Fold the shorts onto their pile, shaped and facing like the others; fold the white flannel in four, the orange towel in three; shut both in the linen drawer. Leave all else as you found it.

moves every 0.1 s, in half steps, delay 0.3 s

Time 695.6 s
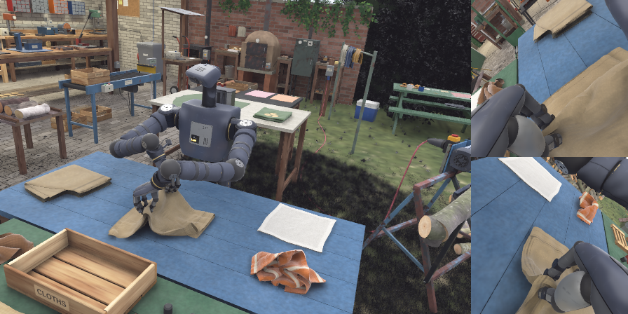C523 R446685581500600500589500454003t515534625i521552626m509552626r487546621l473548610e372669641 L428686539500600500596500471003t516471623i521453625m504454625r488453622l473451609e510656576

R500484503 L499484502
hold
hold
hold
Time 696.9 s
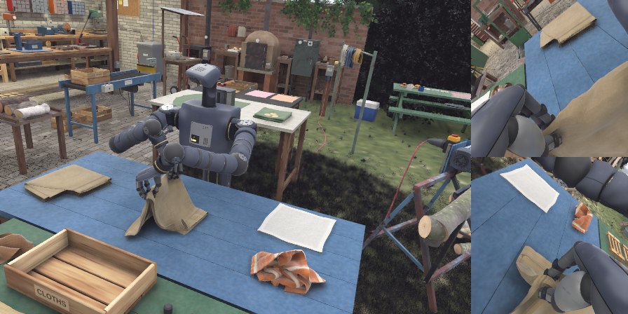C523 R448672583500600500590500456003t515534625i521552626m509552626r487546621l473548610e374661637 L431672540500600500596500472003t516471623i521453625m504454625r488453622l473451609e513649575

R523460509500492500500 L534458507500492500500
R523462509500494500500 L534460507500492500500
R523462509500494500500 L534462507500494500500
R523464509500492500500 L535464505501494498500
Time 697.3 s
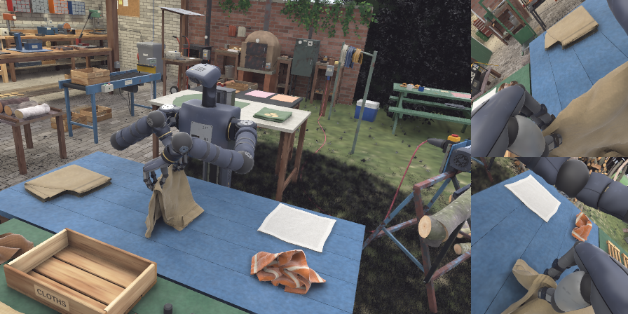C523 R453662585500600500592500461003t515534625i521552626m509552625r488546621l473548610e377655633 L438662541500600500597500477003t516471623i521453625m504454625r488453622l473451609e519646574

R526468508500492500500 L537468506501492498500
R526470508500490500500 L540470506500490500500
R529470508500490500500 L543470505500490500500
R530470509500490500500 L543470505500490500500
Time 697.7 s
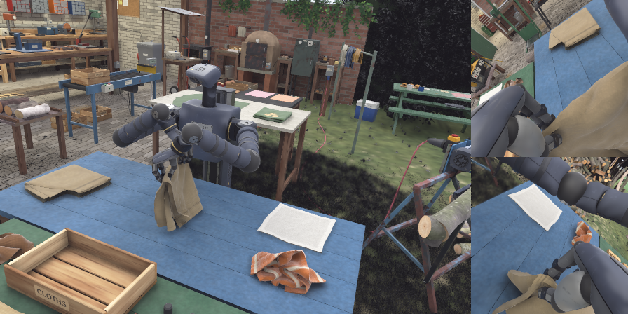C523 R458654587500600500594500466003t515534625i521552626m509552625r488546621l473548610e381650630 L445654543500600500598500483003t516471623i521453625m504454625r488453622l473451609e525644573

R530472509500490500500 L544472504500490500500t505460481
R529474508500490500500 L545472505500490500500e541486504
R531476507500490500500 L548474504501492498500
R534476507500492500500 L550478505501492498500
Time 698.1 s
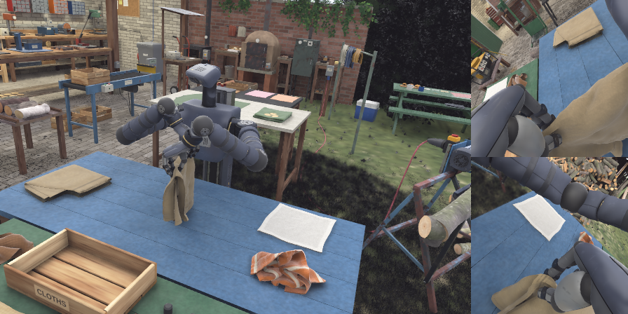C523 R464647589500600500596500473003t516534625i521552626m509552625r488545621l473548610e386645627 L454647544500600500599500490003t516471623i521453625m504454625r488453622l473451609e533643574

R531480507500492500500e523478492 L547480503500492500500
R527484507500492500500e512470496 L542484503500492500500
R521488505500494500500e506470499 L534486504500492500500
R517490504500496500500e506478499 L525490503
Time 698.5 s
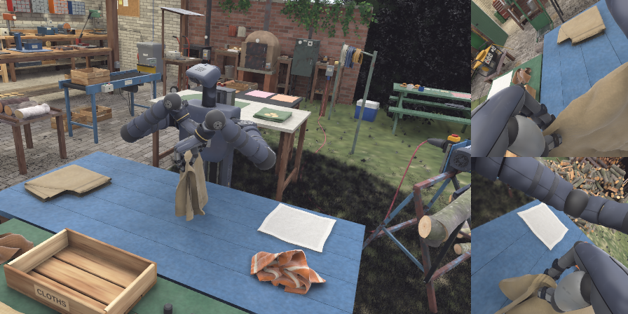C523 R470643590500600500598500480003t516534625i521553626m509552625r488545621l473548610e392641624 L463643545500600500600500496002t516471623i521453625m504454625r488453622l473451609e541640575

R510494502e506488499 L513494502
R503498502498498499500e500494500
Re500502500 L498500499501500498500
R497500500500500500500
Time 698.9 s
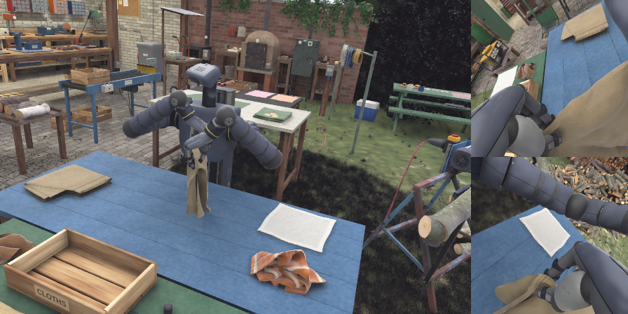C523 R475640591500600500599500484003t516534625i521553626m509552625r488545621l473548610e395635624 L472639545500600500600500502002t516470623i521452625m504453625r488453622l473451609e548640577

hold
hold
B500500497
B500500491
